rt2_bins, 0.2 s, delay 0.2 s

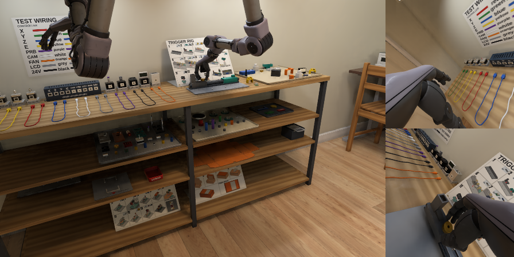R 453 -372 913, 0 0 -100, 95 31 0, 32, tips 15 24 124, 23 71 125, 5 71 125, -11 40 66, -27 38 59. L 472 334 1141, 12 23 -97, -62 -74 -25, 96, tips 15 12 123, 26 -105 124, 5 -106 125, -16 -106 122, -40 -102 103. Base. Camera -724 543 1236, 75 -53 -39, -59 -81 -5

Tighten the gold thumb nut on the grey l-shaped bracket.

0 128 128 128 128 128 126 177 128 130 128 128 127 128 128 127 128 128 128 128 128 128 128 128 128 128 128 128 128 0 128 128 128 128 128 128 128 128 128 128 128 128 128 128 128 128 128 128
